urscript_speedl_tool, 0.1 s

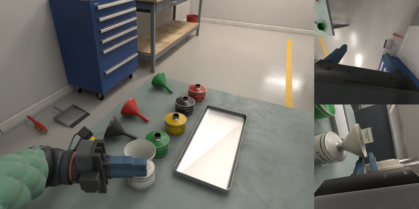R -28 360 308, 100 0 0, 0 -100 0, 15. L -368 1 1024, 0 100 0, -83 0 56, 110. Camera 460, 1 55 83, 100 -1 0

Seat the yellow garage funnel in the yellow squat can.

speedl(in_tool([-0.022, 0.020, -0.070, 0.00, 0.00, 0.00]), a=5) # right
rq_move(219) # right
speedl(in_tool([0.000, 0.000, 0.000, 0.00, 0.00, 0.00]), a=5) # left
rq_move(0) # left
